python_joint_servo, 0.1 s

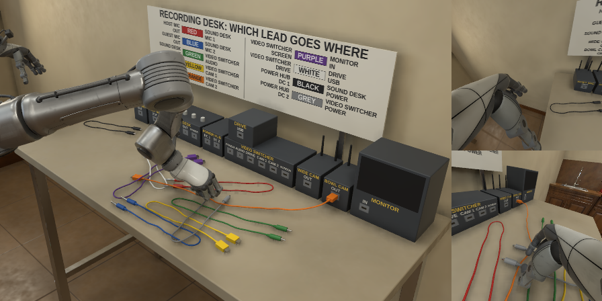R joints 98 68 -121 114 -131 71 -14, 587 -378 891, 41 10 -91, 23 -97 0, 10, tips 17 32 122, 18 70 124, 7 47 80, -11 43 71. L joints 64 117 -63 123 -100 47 -96, 501 438 1093, 27 -32 -91, -77 -64 0, 104, tips 9 10 133, 25 -112 135, 6 -113 135, -11 -113 131. Torso joints 701. Base. Camera -207 -1187 1609, 65 61 -45, 68 -73 0
right.servo_j([1.713, 1.192, -2.119, 1.993, -2.280, 1.237, -0.239])
right.gripper.move(0.010)
right.move_thumb(0.017, 0.032, 0.122)
right.move_index(0.018, 0.070, 0.124)
right.move_middle(0.007, 0.047, 0.080)
right.move_ring(-0.011, 0.043, 0.071)
left.servo_j([1.118, 2.051, -1.107, 2.142, -1.754, 0.818, -1.668])
left.gripper.move(0.104)
left.move_thumb(0.009, 0.010, 0.133)
left.move_index(0.025, -0.112, 0.135)
left.move_middle(0.006, -0.113, 0.135)
left.move_ring(-0.011, -0.113, 0.131)
torso.move(0.701)
base.move(0.000, 0.000, 0.000)

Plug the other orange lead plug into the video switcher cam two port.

right.servo_j([1.722, 1.197, -2.118, 1.997, -2.273, 1.240, -0.245])
right.move_index(0.018, 0.069, 0.124)
right.move_middle(0.006, 0.047, 0.080)
